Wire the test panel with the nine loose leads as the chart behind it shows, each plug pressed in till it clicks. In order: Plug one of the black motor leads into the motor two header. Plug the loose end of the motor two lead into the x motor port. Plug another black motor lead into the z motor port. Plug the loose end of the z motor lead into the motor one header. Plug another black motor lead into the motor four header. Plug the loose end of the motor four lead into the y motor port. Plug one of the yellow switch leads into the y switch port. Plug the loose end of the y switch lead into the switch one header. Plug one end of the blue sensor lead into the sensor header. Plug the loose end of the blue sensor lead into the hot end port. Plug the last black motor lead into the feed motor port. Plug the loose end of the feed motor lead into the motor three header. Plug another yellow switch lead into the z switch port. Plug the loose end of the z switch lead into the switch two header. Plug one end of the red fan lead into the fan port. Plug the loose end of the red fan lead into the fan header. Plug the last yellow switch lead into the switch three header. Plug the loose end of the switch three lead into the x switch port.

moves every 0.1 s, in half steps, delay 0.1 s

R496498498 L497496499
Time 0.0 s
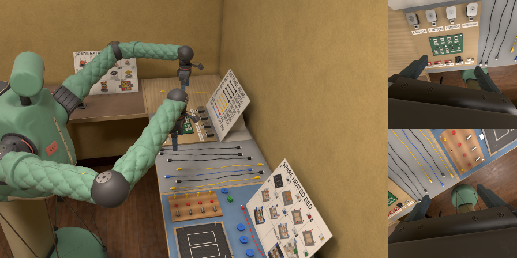C534 R484737573500600500483500401110e433698457 L490744705500600500483500401110e381711767

B502497505
B508490518
B515480535
B523471550
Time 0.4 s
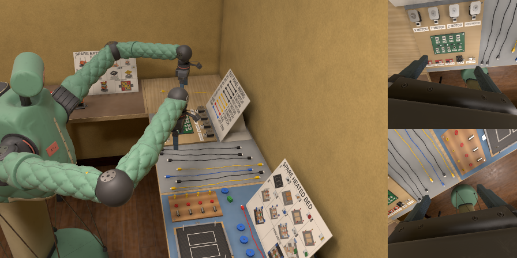C534 R485737576500600500486500401110e437698458 L486744709500600500487500401110e378710766

B528464561
B531461568
R497496499 B531460569
B529463564
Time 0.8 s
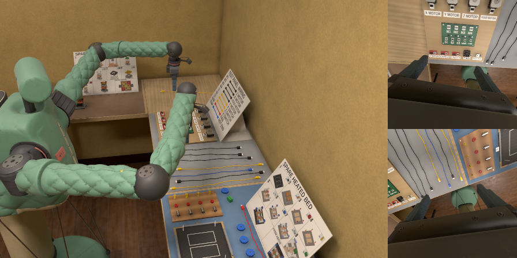C534 R494738590500600500504500400110e464698466 L472744721500600500504500400110e356710760

B525469554
B518477541
B510487523
hold
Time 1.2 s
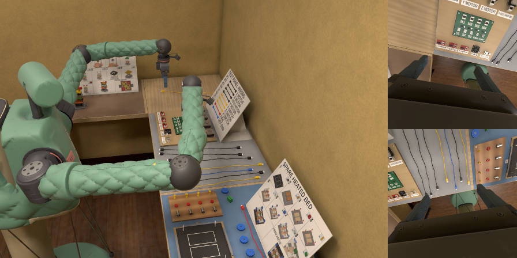C534 R499737604500600500518500402110e490698478 L458744730500600500519500402110e335711750

hold
hold
hold
hold
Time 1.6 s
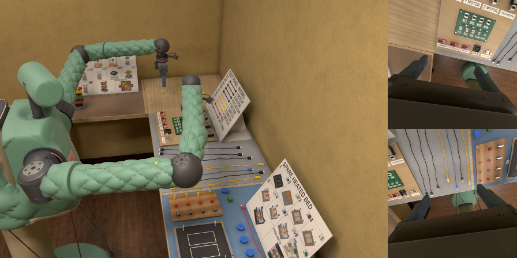C534 R498737605500600500519500402110e492698479 L456744731500600500519500402110e333711750

hold
hold
L496496498
hold
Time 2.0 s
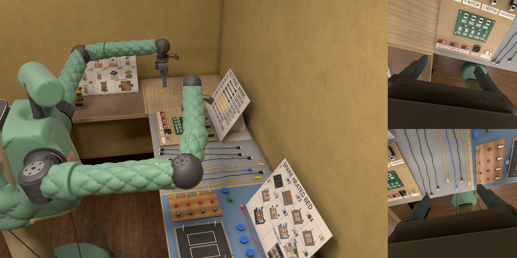C534 R499737604500600500519500402110e492698479 L457744730500600500519500402110e334711750

hold
hold
R498492497 L498492497
R498484497e503492512 L498482497e512478500
R498472497e503480512 L498470497e512466500
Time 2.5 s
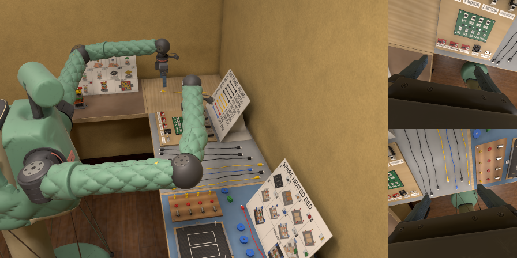C534 R498737604500600500519500402110e492698479 L457744730500600500519500402110e333711750

R498460497e503470512 L498460497e512454500
R498454497e503466512 L496454498e512452500
R499444498e503458512 L499442498e513446499
R499444498e503458512 L499444498e513446499
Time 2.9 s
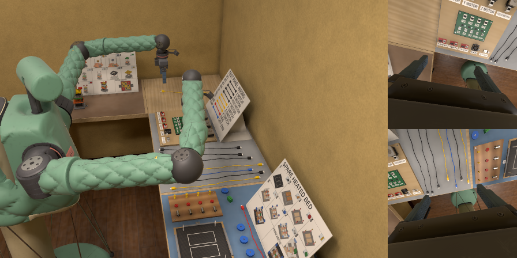C534 R498729604500600500519500402110e492691479 L457736730500600500519500402110e333704750

R498448497e503460512 L498446497e513446499
R496452498e503462512 L498450497e511448498
R496456498e503464512 L498456497e512452500
R499456498e503464512 L499456498e512450500
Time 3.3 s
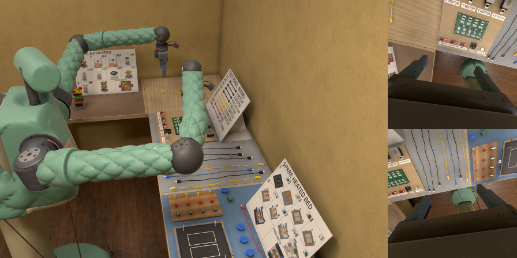C534 R498719604500600500519500402110e491681479 L457726730500600500519500402110e334694749

R498458497e503466512 L498456497e512450500
R498458497e503468512 L498456497e512452500
R498456497e503466512 L496454498e512452500
R498456497e503464512 L496456498e512452500
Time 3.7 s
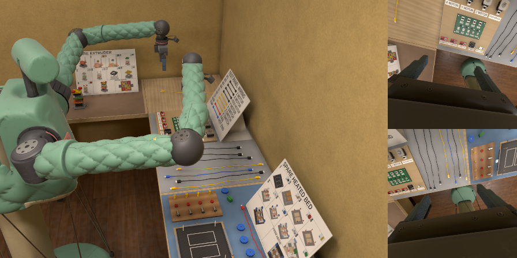C534 R498710604500600500519500402110e491672479 L457717730500600500519500402110e334685750

R496454498e503462512 L498452497e513448499
R496458498e504466514 L498456497e513450499
R499456498e504464514 L498454497e513448499
R498452497e504462514 L498452497e513448499
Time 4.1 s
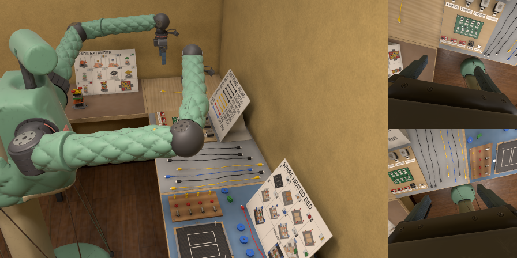C534 R498702604500600500519500402110e491663479 L457708730500600500519500402110e334676749

R498450497e503462512 L498450497e513446499
R498454497e503464512 L498454497e513448499
R498458497e504466514 L496456498e513452499
R498458497e504466514 L496456498e513452499
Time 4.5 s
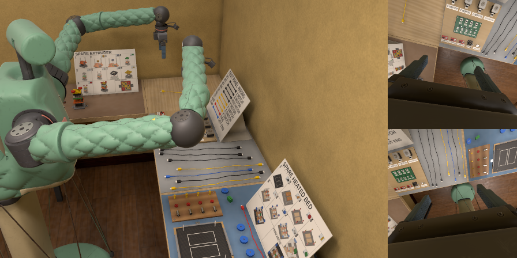C534 R498692604500600500519500402110e491654479 L457699730500600500519500402110e334667749

R498454497e504464514 L498454497e513448499
R498458497e504466514 L498458497e513448499
R496466498e505468513 L498464497e512452500
R496478498e504480514 L498476497e512464500
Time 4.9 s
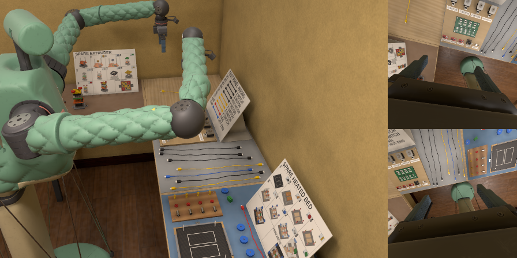C534 R498684604500600500519500402110e491645479 L457690730500600500519500402110e333658750

R498488497 L498488497e513478499
hold
hold
hold
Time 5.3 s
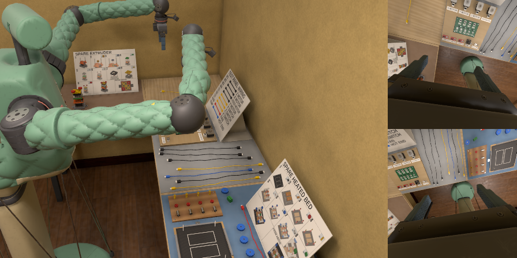C534 R498681604500600500519500402110e492642478 L457688730500600500519500402110e333655750

hold
R503498470500502500500 L495494496500500500460
R512504437500504500500 L496494498500500500460
R521510402500508500500 L497494495500500500460
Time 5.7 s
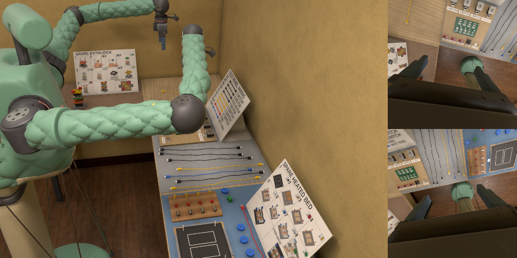C534 R499681603500600500518500402110e491642477 L457688730500600500519500402110e333655750

R525514381500510500500 L499494494500500500460
R530516369500512500500e476522396 L499494494500500500460
R530516366500514500500e469522393 L498496497500500500462
R528516370500516500500e465524397
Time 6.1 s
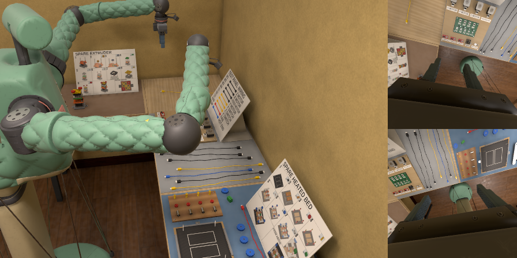C534 R505685580500600500512500401110e487646455 L457688730500600500519500402043e333655750

R530518369500518500500e460524400 L497498502
R530516369500518500500
R530516369500518500500
R530518366498518501500
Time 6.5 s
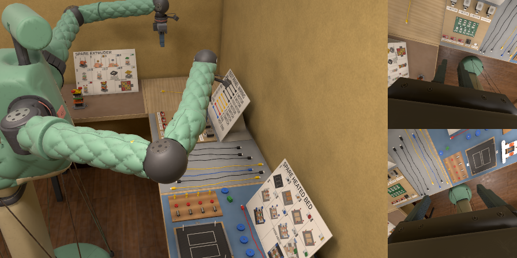C534 R511689552500600500499500400110e477650431 L457688730500600499519500402026e333655750

R530518366498520501500e447522418 L498496497
R531516363500520500500e443516422
R530516366500520500500e444520428
R530516366499520498500e442520432
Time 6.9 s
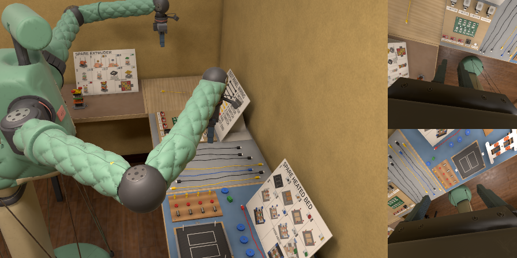C534 R518693525499600500485500401110e464655411 L457688730500600500519500402026e333655750

R532518365499520498500
R530518366500520500500
R530516369500518500500
R529518364500518500500e448516454
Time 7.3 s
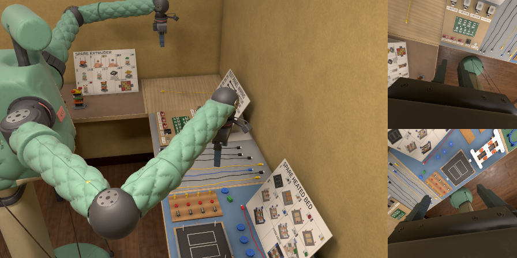C534 R525697497500600500471500404110e451660396 L457688730500600500519500402026e333655750

R530518366500518500500e452508461
R531518363499518498500
R530518369497514499500
R528518374498512501500
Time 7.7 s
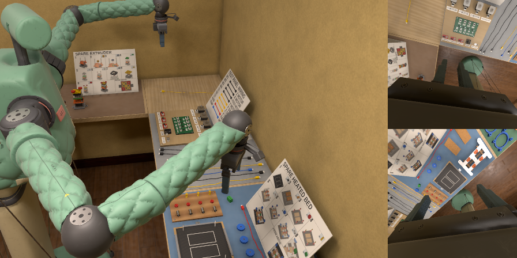C534 R532702469500600501459501409110e438662385 L457688730500600500519500402026e333655750

R527514384500510500500
R521512406499508498500
R515508431499506498500
R506502466
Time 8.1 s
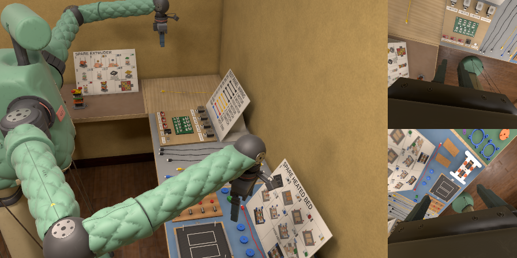C534 R538705445500600500452500412110e430665380 L457688730500600500519500402026e333655750

R500498488
hold
hold
hold
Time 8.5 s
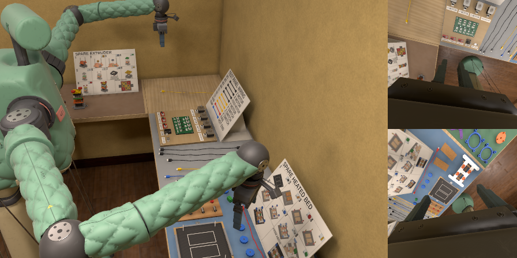C534 R539706441500600500451500413110e429666379 L457688730500600500519500402026e333655750

hold
R495496499 L494494497
hold
hold
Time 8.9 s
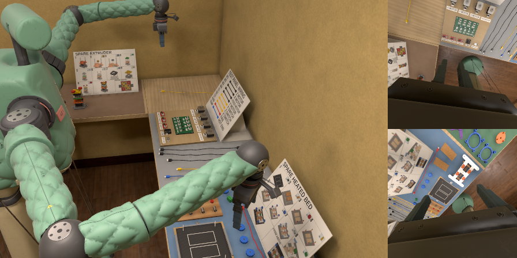C534 R539706441500600500451500413110e429666379 L457687730500600500519500402026e333655750

R497496499
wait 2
L499498498
L500500496501500502500
L504504491500502504500
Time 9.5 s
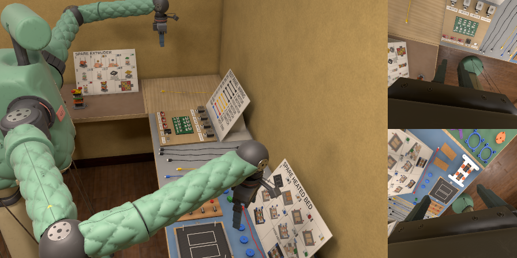C534 R539706441500600500451500413110e429666379 L457687730500600500519500402026e333655750

L508510486501502506500
L512516481501502509500
L515520475500504512500
L517526469499504514500
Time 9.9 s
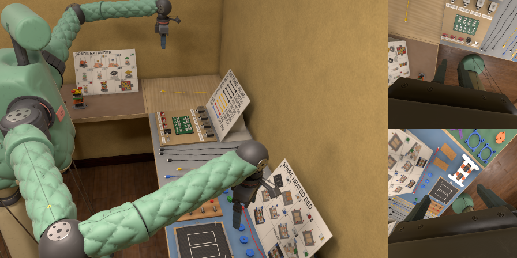C534 R539706441500600500451500413110e429666379 L459690727495600500518501402026e337652749

L521532465500506516500
L523538461500506516500
L524544454499506519500
L523550449499506522500
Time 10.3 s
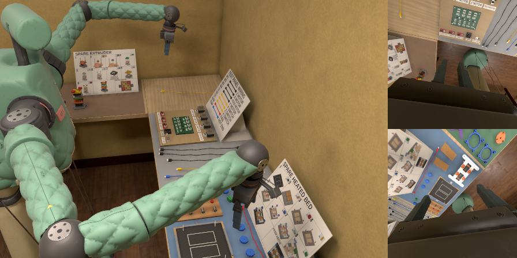C534 R539706441500600500451500413110e429666379 L464697720484599500514503401026e348646748

L523556445500506523500
L523562440500506523500
L522568434498508524500
L519572433498508524500
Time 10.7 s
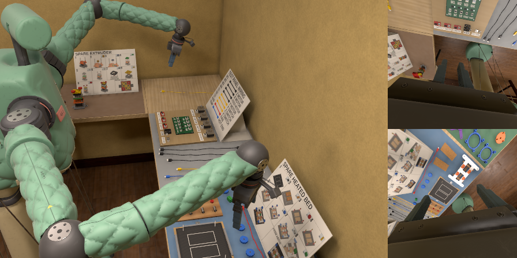C534 R539706441500600500451500413110e429666379 L469709709467595501509504400026e366641744

L515574431499508526500
L511576428499508526500
L508580423498508524500e618510452
Re515492510 L504580424498506524500
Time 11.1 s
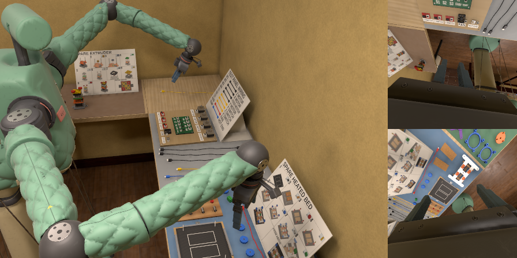C534 R539706441500600500451500413110e428666379 L473726694450586503502505400026e387641738

L499580424500506523500
L494576427499506522500
L490574427499506522500e599538447
L487572431498506520500e593540445
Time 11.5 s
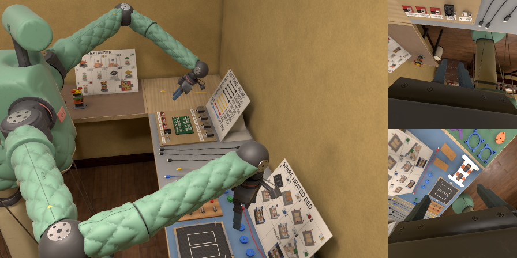C534 R539706440500600500451500413110e428665379 L474743677436576505496504400026e407646728

L486568432498506520500e588544444
L483564436498506517500e579544444
L483554443499506514500
L482546450498504513500
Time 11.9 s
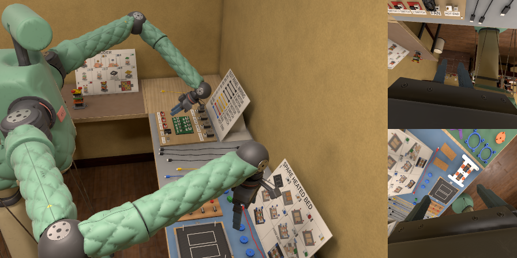C534 R539706441500600500451500413110e428664379 L472758663425566508491502400026e423653719

L483540459498504513500
L484532465499502510500
L488524475499502505500e536524467
L490516483499502503500
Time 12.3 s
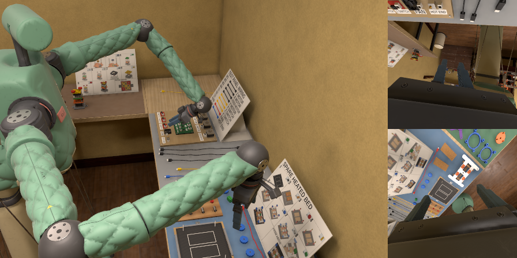C534 R539706441500600500451500413110e428664379 L469767653420559510488500401026e431660712

L495506491
L496502498
L498498501500500500500
hold
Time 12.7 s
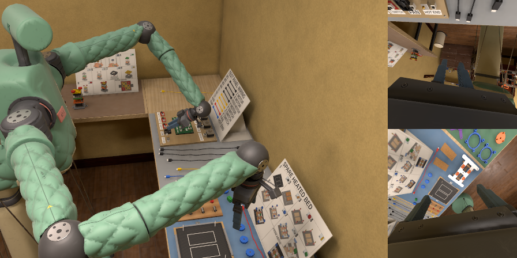C534 R539706440500600500451500413110e428664379 L468769650419558510487500401026e433661710

L497498502
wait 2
L498498504
hold
L498500504
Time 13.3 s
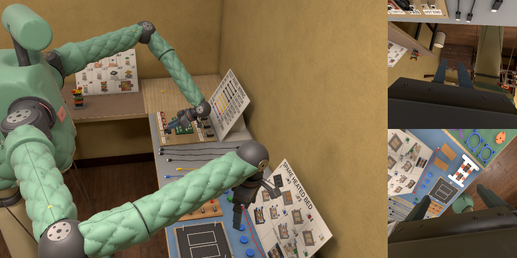C534 R539706441500600500451500413110e428664379 L468769651419557511487500401026e433661710

hold
hold
L498528501500500500497
L498562501
